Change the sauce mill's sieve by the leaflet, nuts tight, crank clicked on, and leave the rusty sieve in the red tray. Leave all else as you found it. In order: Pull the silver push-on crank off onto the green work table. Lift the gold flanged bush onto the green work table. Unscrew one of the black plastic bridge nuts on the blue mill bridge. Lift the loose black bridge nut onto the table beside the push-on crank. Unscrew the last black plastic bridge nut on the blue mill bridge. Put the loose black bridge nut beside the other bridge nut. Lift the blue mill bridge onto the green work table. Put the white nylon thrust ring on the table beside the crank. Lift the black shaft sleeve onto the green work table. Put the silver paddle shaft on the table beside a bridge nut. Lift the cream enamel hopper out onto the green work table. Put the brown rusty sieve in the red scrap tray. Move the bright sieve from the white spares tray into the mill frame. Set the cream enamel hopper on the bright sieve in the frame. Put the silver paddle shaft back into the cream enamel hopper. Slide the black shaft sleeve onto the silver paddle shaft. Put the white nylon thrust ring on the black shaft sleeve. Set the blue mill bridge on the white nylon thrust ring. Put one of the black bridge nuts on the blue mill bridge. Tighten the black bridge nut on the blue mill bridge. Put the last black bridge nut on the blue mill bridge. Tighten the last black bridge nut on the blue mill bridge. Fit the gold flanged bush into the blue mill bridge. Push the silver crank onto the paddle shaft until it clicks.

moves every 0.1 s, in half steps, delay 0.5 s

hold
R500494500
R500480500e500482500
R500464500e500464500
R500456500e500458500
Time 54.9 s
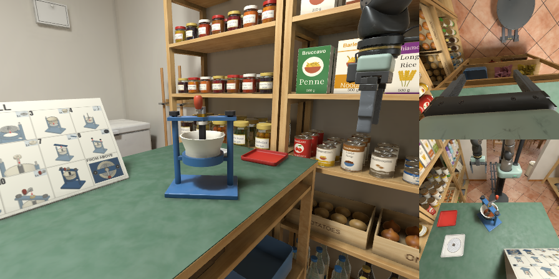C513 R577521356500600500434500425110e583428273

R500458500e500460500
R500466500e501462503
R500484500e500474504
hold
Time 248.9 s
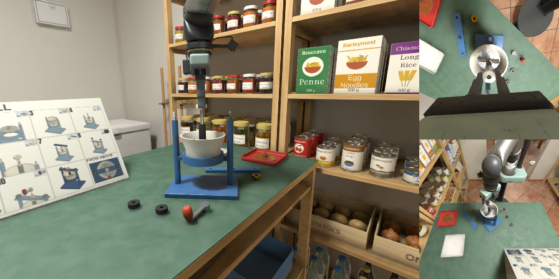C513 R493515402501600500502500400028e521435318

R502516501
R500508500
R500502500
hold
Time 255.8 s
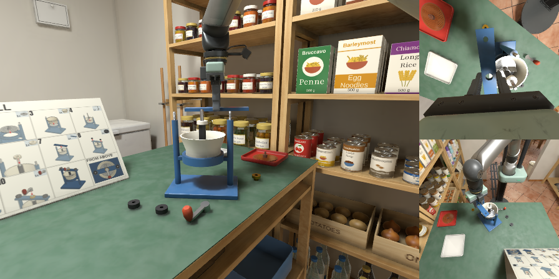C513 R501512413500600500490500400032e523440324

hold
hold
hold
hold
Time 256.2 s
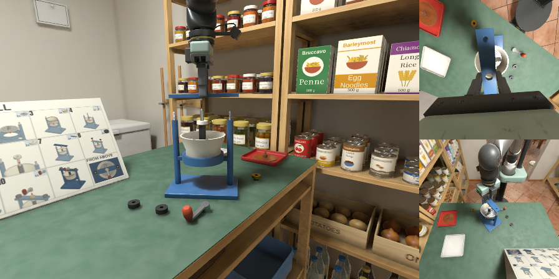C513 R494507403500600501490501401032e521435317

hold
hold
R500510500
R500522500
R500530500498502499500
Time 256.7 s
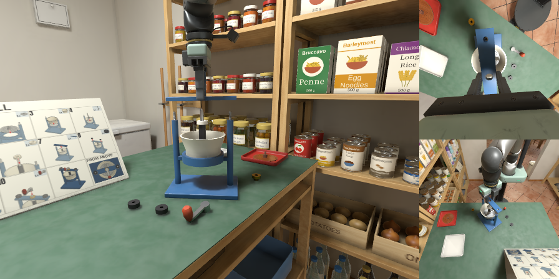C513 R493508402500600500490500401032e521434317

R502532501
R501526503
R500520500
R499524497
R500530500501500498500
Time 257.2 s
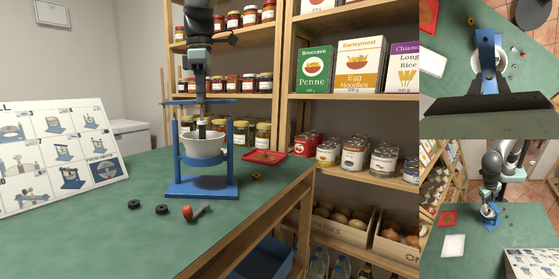C513 R493512402501600500489500401032e521435318

R500522500
R500512500
R500506500
hold
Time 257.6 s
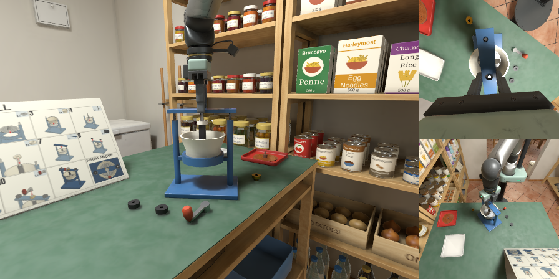C513 R493518402501600500489500401032e520437319

hold
R500502500499500497516
hold
R500502500500500500500
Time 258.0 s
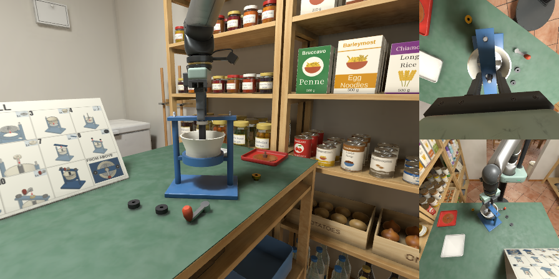C513 R493522402501600500489500401032e519437319

hold
hold
hold
R500486500
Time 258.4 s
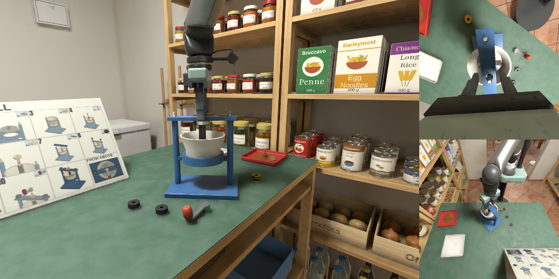C513 R493522402501600500489500401048e519438320

R498470499
R497450498500498500500e498490487
R490438494500496500494e497490485
R465454480500494500500
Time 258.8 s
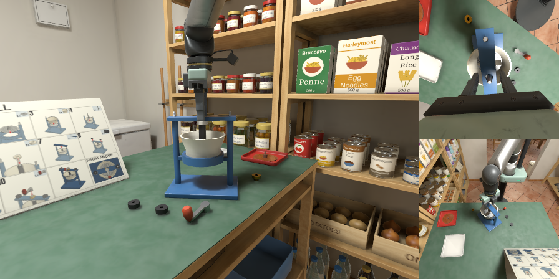C513 R493522402501600500489500401048e519437320

R443482467500490500500
R425514457500486500500
R419538452500482500500
R421554453500480500500
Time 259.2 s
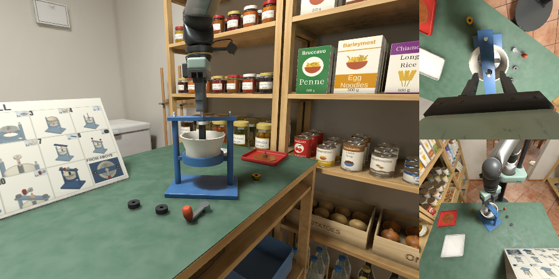C513 R492514402501600500490500400045e519436318

R426562456500480500500
R431572459500480500500
R437580462500478500500
R443584467499478502500
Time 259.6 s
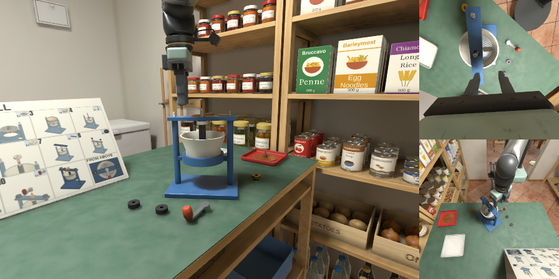C513 R479512394501600500499500400042e516435314

R450588471499480502500
R458594476500480500500
R466598478502480501500
R476596486501484503500e468542512
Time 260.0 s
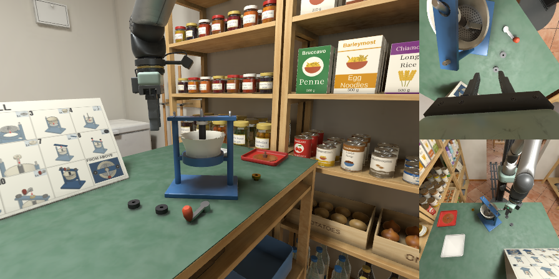C513 R461529383501600500517500401042e507439312

R484588491499488502500e471542514
R491566495500492500500e482532515
R498542499500494500500
R500518500
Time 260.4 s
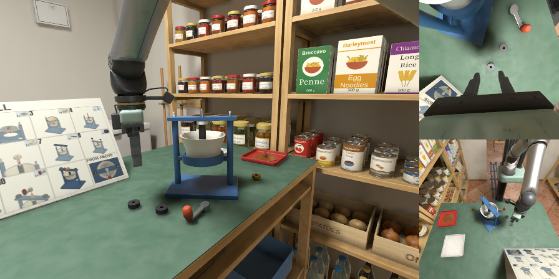C513 R452550377501600500532500405042e500448315

R500504500
hold
hold
R500500500
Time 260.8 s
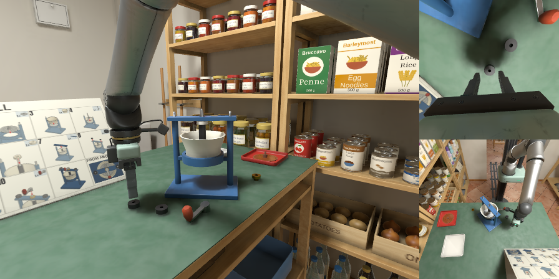C513 R449565376500600500539500408042e495455318

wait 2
R500506500
R501514498
R501524498
R500530500
R500524500
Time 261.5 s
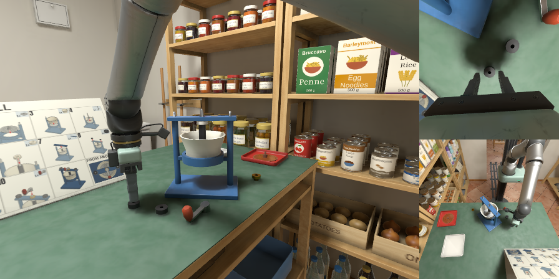C513 R449566376500600500539500408042e495455318

R500512500
R500506500
hold
hold
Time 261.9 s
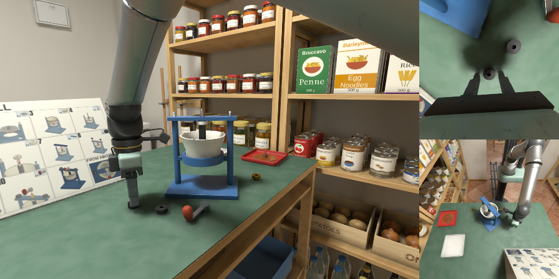C513 R450570376500600500539500408042e495457319

R500500500502500501460
R500500500502500501460
R501500498500500500467
hold
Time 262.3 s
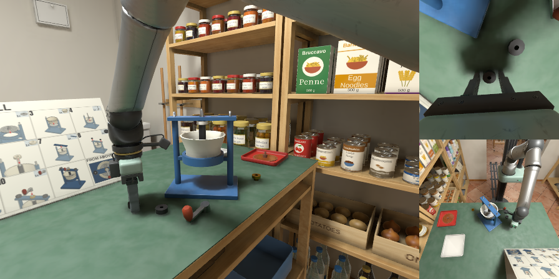C513 R449573376500600500539500408042e494459320

hold
hold
R500486500
R500468500500498500500
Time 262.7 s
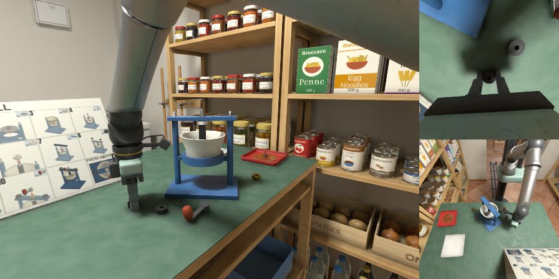C513 R450573376500600500539500408028e494459319

R501444503500486500500
R503422506500474500500
R508406509500466500500
R512400511498460499500
R517400519498454499500
R521402524500450500500e535466495
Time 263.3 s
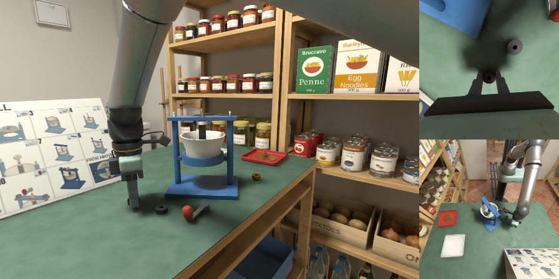C513 R450569376500600500540500408028e495457319

R525402528500450500500
R528406532500450500500
R531410538500448500500
R535412543500448500500
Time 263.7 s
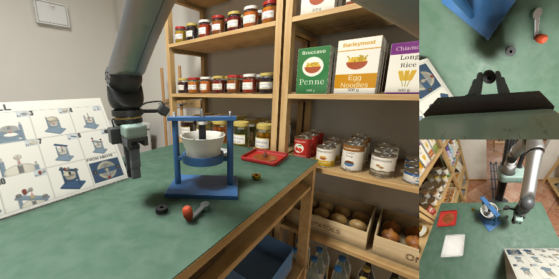C513 R451550378500600500562500421028e502447317

R541418546500452500500
R545426554500456500500
R549440555500460500500
R547460554500466500500
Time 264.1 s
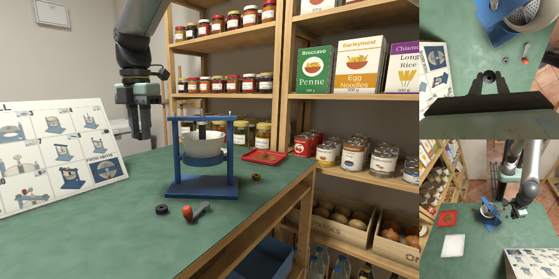C513 R456528384500600500587500451028e511440317

R535486540500478500500
R520506525500488500500
R507508511
hold
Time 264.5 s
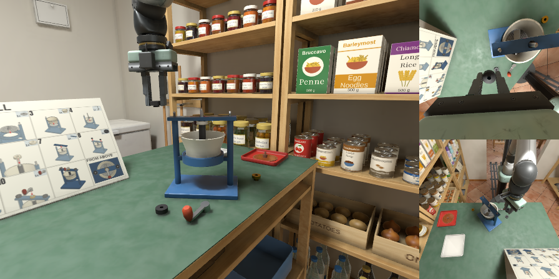C513 R465509394500600500599500486028e518439321

R500500500
hold
hold
hold
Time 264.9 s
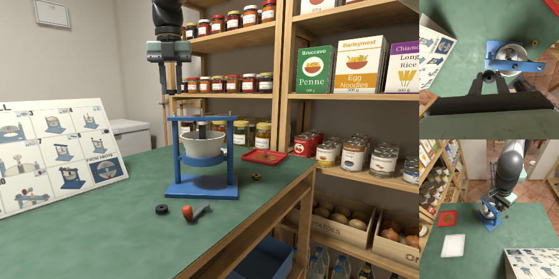C513 R473505404500600500600500506028e522443327

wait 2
R500514500
R502530501
R502542501
R500544500
R500536500
R500526500
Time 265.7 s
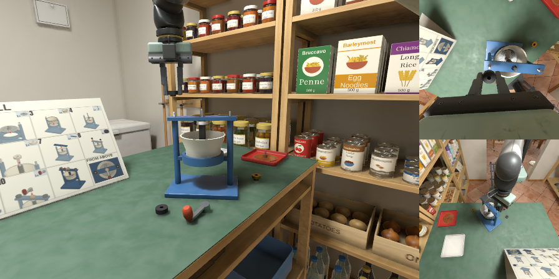C513 R473506404499600500600501505028e521443327

R500518500
R500512500
R500506500
hold
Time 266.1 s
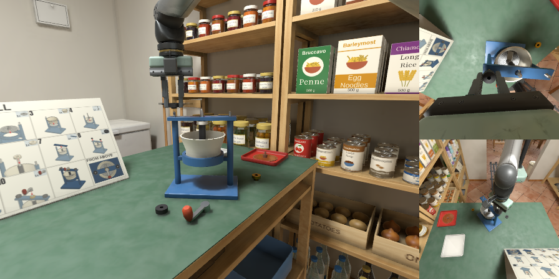C513 R474514404500600500600500505028e521443328

hold
R500502500500544500500
R500504500500590500500
R500504500500606500500
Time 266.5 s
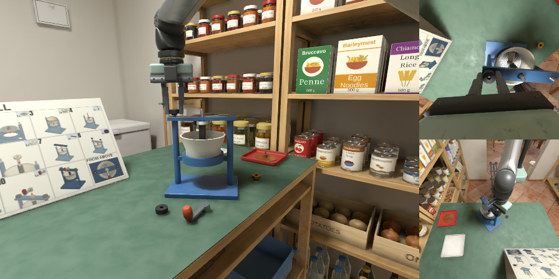C513 R474518404500600500600500505028e521444328

R500504500500606500500e476502486
R500504500500608500500
R500504500500608500500
R500504500500606500500
R500504500500606500500
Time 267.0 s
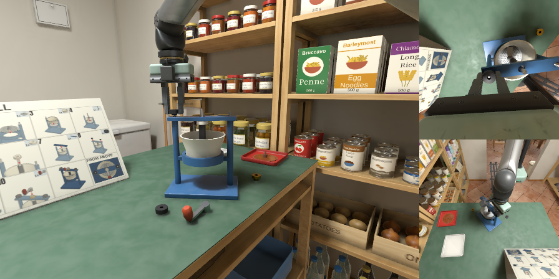C513 R474518404500600500593500463028e519444327

R500504500500608500500
R500504500500608500500
R500504500500606500500
R500504500500608500500e475508488
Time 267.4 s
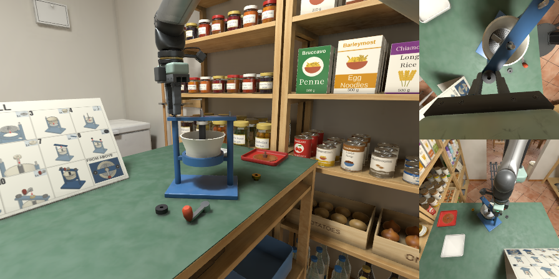C513 R474518404500600501536501407028e514445324

R500504500500608500500
R500504500500606500500
R500504500500608500500
R500504500500608500500
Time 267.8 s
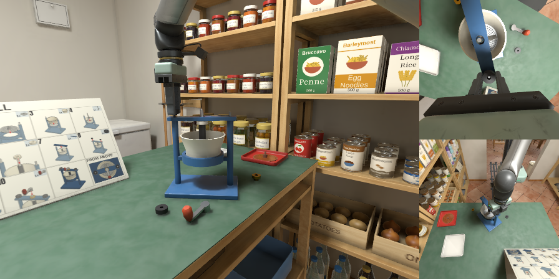C513 R474518404500600500457500410028e510446322

R500504500500606500500
R500504500500606500500
R500504500500608500500
R500504500500608500500e475516491
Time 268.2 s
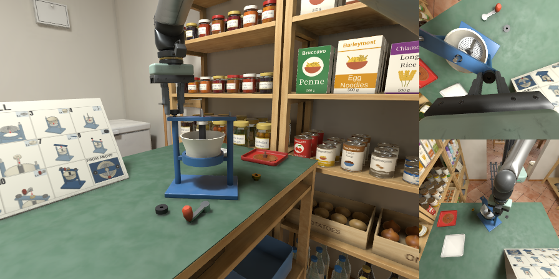C513 R474518404500600500405500470028e505447320

R500504500500606500500
R500504500500606500500
R500504500500608500500
R500504500500608500500
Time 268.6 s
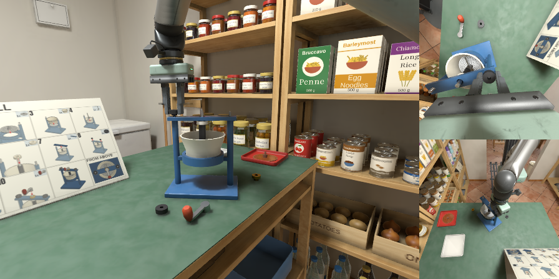C513 R474518404500600500408500540028e503449319

R500504500500606500500
R500504500500600500500
R500504500500562500500
R500504500500522500500
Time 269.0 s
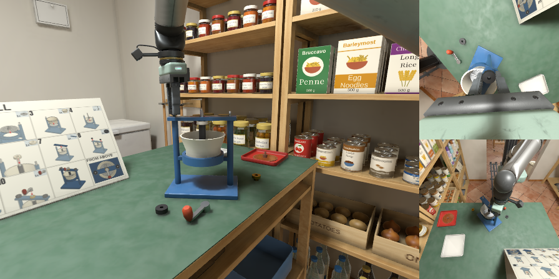C513 R474518404500600500467500594028e498452318

hold
hold
R500504500500500500514
hold
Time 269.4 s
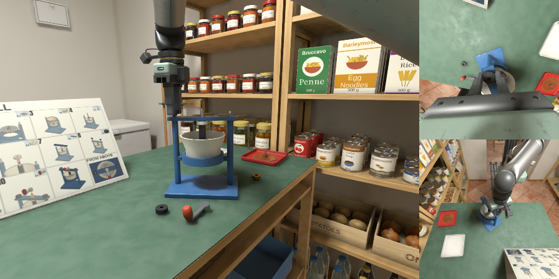C513 R474518404500600500549500587028e495455316

hold
hold
R500498500500492500500
R500498500500454500500e502498501
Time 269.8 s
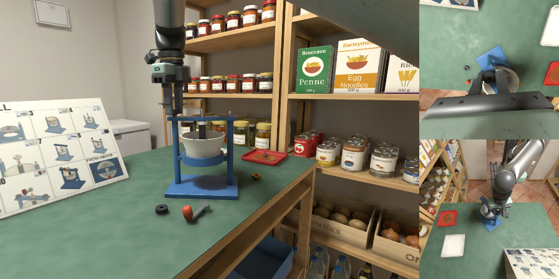C513 R474518404500600500553500585028e495455316

R500500500500414500500
R500500500500398500500
R500500500500394500500
R500500500500394500500
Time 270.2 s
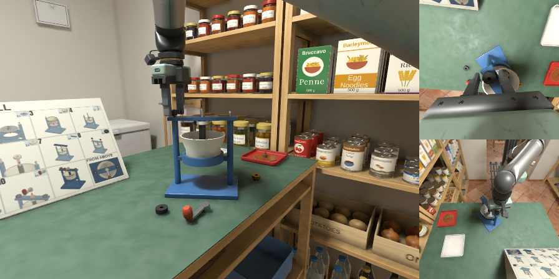C513 R474519404500600500552500585042e495455316

R500500500500394500500
R500500500500394500500
R500498500500396500500e511492504
R500500500500396500500
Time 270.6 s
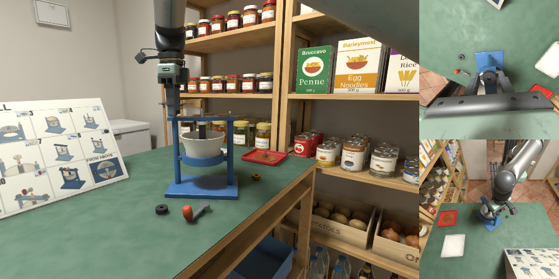C513 R474519404500600500501500600042e497453317

R500500500500394500500
R502498501500394500500
R500498500500394500500
R498500499500394500500
